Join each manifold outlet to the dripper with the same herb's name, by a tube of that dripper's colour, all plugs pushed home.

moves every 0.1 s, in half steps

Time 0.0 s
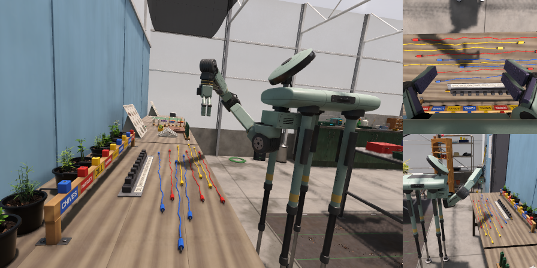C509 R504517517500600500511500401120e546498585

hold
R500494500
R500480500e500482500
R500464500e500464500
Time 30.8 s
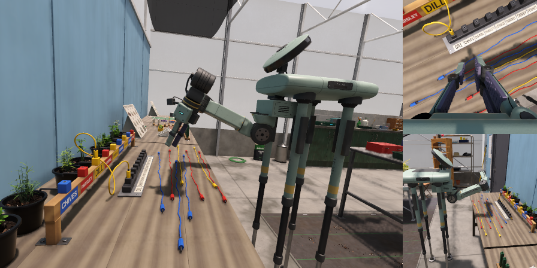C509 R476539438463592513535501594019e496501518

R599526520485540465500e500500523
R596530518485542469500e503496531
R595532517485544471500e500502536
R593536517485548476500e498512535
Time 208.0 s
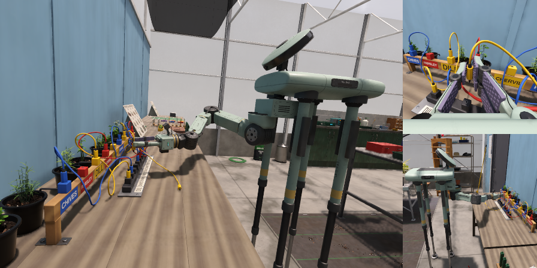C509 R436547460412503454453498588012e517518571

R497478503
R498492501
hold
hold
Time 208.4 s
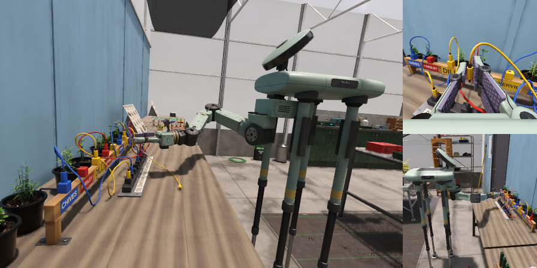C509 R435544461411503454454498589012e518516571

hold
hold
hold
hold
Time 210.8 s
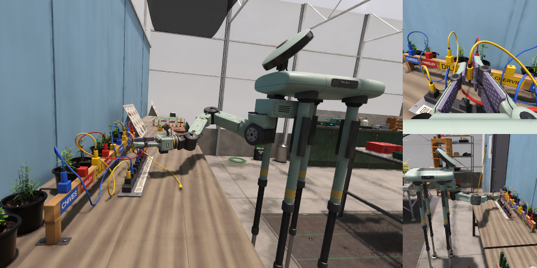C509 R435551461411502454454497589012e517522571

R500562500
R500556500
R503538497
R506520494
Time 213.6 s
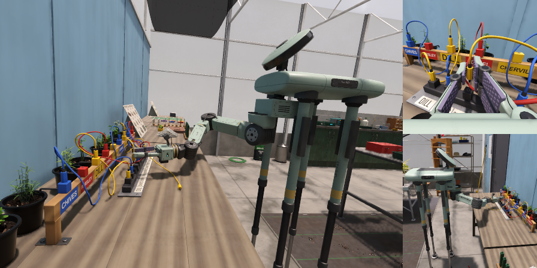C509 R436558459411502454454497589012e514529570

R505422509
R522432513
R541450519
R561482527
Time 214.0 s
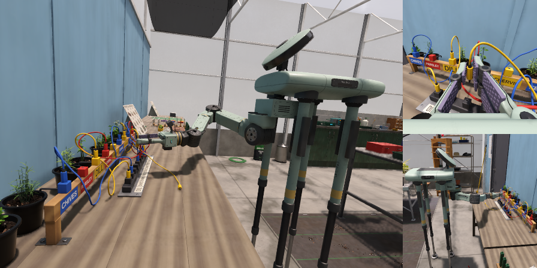C509 R440544462411503454454497589012e520516573

R571512532e546500534
R566542529e538528533
R542542517e518534519
R517526507e505526509
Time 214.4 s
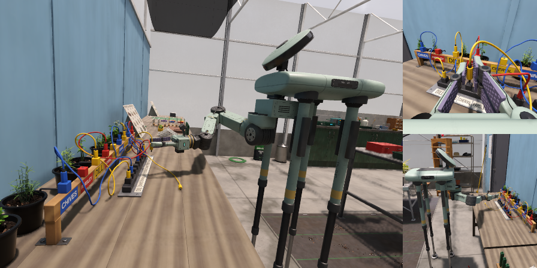C509 R453549467411502454454497589012e528520579

Re501506502
hold
hold
hold
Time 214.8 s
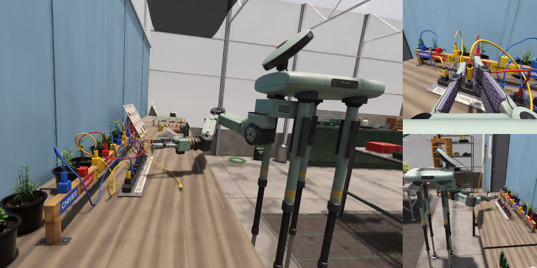C509 R453550467411502454454497589012e528521579

hold
hold
hold
hold
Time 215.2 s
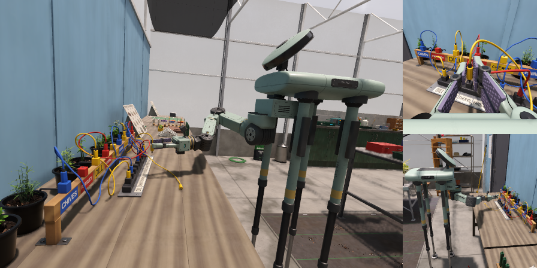C509 R453550467411502454454497589012e528521579

hold
hold
hold
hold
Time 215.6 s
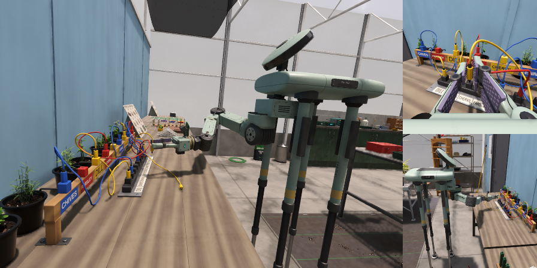C509 R453550467411502454454497589012e528521579

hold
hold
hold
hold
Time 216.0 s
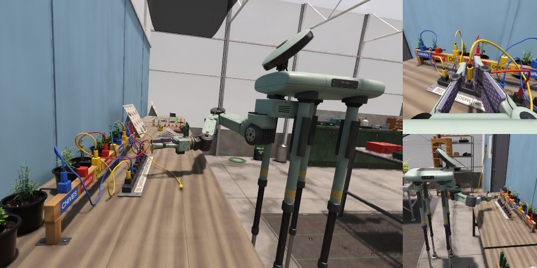C509 R453550467411502454454497589012e528521579

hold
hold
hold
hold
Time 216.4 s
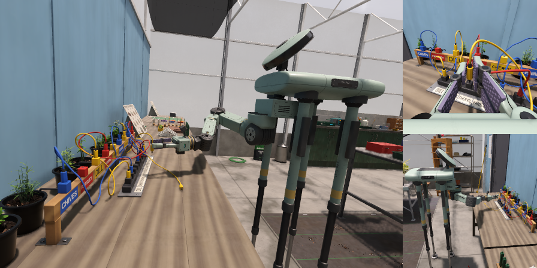C509 R453550467411502454454497589012e528521579

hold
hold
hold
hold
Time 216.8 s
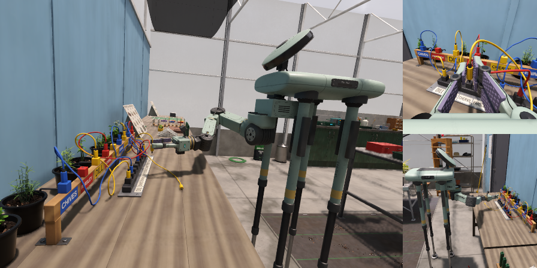C509 R453550467411502454454497589012e528521579

R496538495499500498500
R492572490
R488580490
R486562490
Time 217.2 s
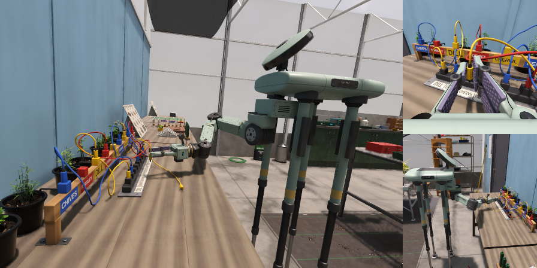C509 R452559466411503454454498589012e524531578

R478534487
R469516484
R460500483
R459492481
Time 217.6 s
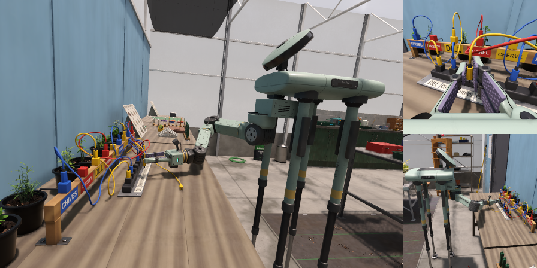C509 R445566463411503454454498589012e520535575

R463488481
R467488484
R470490487
R475492490
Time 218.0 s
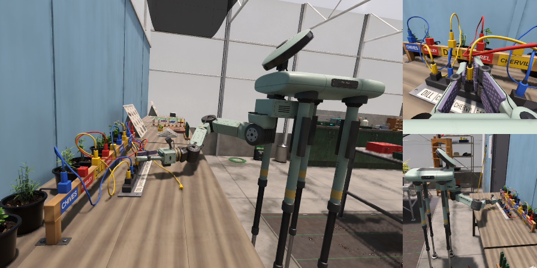C509 R438563460411503454454498589012e515534571

R487494492
hold
R498500501
hold
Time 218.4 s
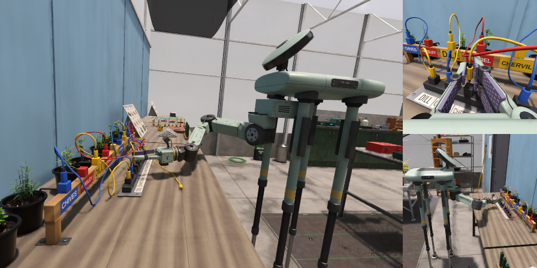C509 R436563459411503454454498589012e514533570

hold
hold
hold
hold
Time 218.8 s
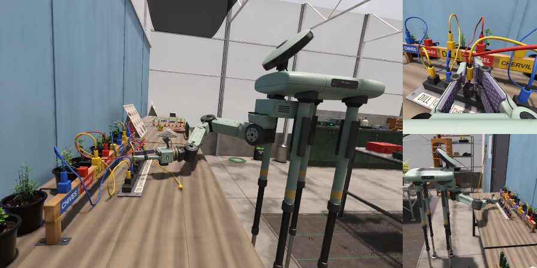C509 R436563459411503454454498589012e514533570

hold
hold
hold
hold
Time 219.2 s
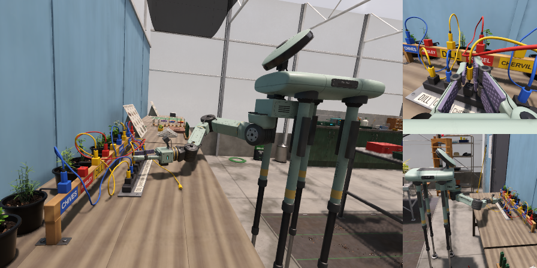C509 R436563459411503454454498589012e514533570

hold
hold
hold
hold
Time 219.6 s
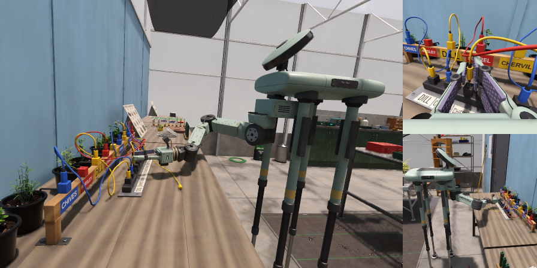C509 R436563459411503454454498589012e514533570

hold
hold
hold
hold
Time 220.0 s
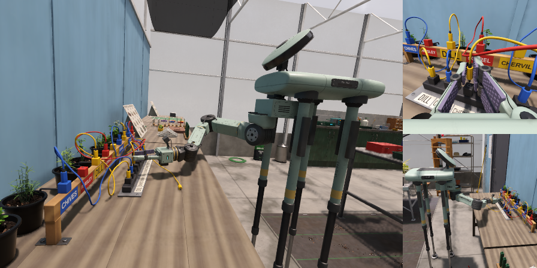C509 R436563459411503454454498589012e514533570

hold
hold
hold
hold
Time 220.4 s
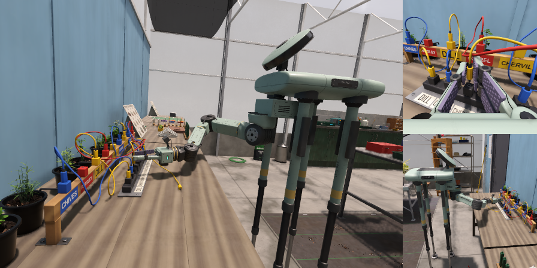C509 R436563459411503454454498589012e514533570

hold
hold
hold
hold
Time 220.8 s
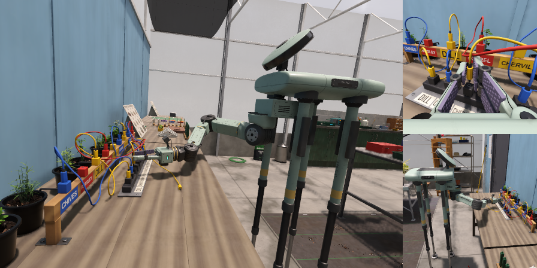C509 R436563459411503454454498589012e514533570

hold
R502506499
R502512499
R499516498
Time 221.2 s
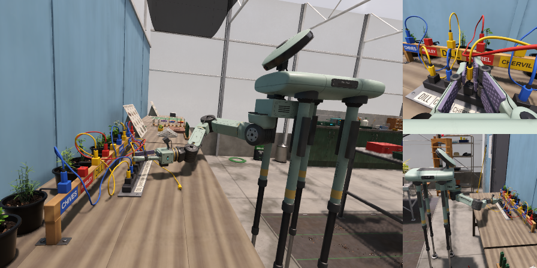C509 R436564459411503454454498589012e514534570

R499518498
R500522500
R502524499
R500528500
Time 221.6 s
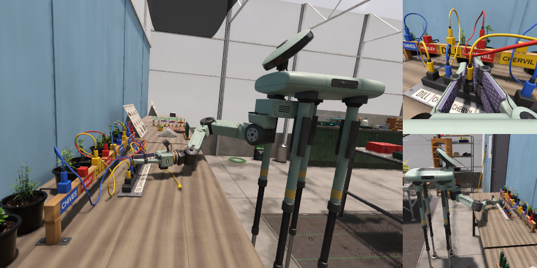C509 R436567459411501454454498589012e514538570

R500532500
R500534500502500495500
R500532500
R497534499
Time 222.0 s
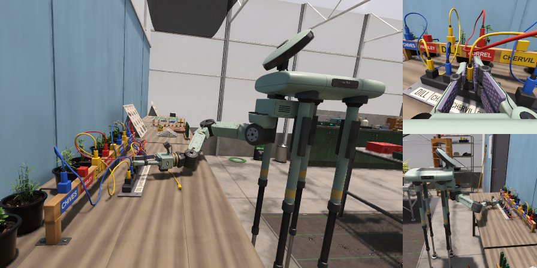C509 R437568459411499454454497589012e514541570

R497538499
hold
hold
hold
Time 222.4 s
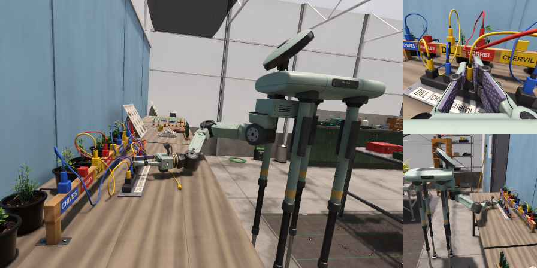C509 R437568459411498454454497589012e514542570

hold
hold
hold
hold
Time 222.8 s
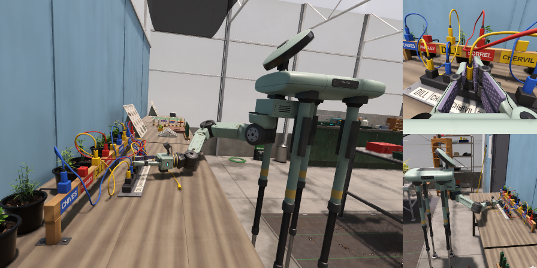C509 R437568459411498454454497589012e514542570

hold
hold
R497528499
R497518499
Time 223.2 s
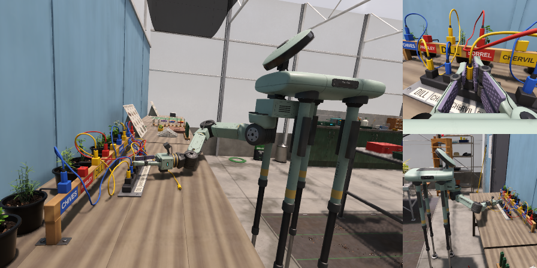C509 R437568459411498454454497589012e514542570

R499508498
R499498498
R499496498
hold
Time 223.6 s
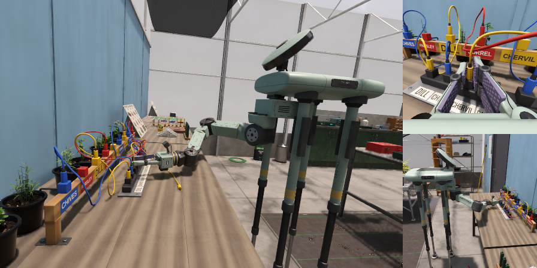C509 R436568459411503454454498589012e513538570

hold
hold
R500500500
hold
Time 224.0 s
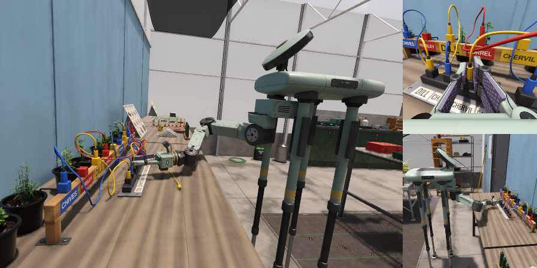C509 R436568459411503454454498589012e513538570

hold
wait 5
R500500500500500500510
hold
hold
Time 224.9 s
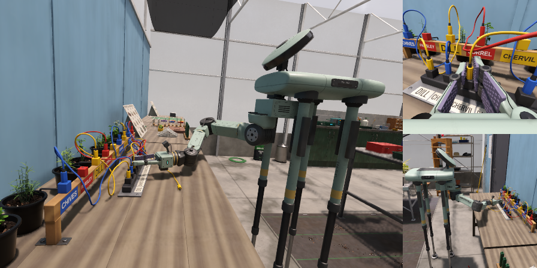C509 R436568459411503454454498589016e513538570

hold
hold
hold
R519498510
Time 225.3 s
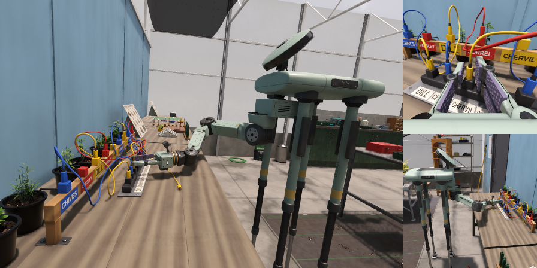C509 R437568459411503454454498589022e513538570

R540496522
R556492533
R560488531500500500497
R542472517499502498497
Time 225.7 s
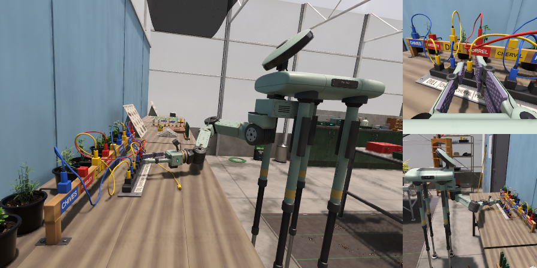C509 R448566464411503454454498589021e521536576

R519450495501508496500
R508430480504520488500
R512426474507532478500
R519442476509538471500
